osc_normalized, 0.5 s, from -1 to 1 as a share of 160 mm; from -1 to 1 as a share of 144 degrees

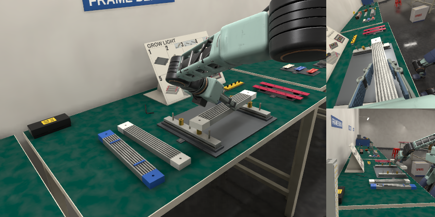R 483 57 924, 7 -79 -61, -100 -9 1, 49. Base. Camera -24 723 1302, 71 -56 -43, -63 -77 -5

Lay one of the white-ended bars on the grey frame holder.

[-0.061, -0.202, -0.130, 0.001, 0.000, -0.037, 0.45, 0.000, 0.000, 0.000]
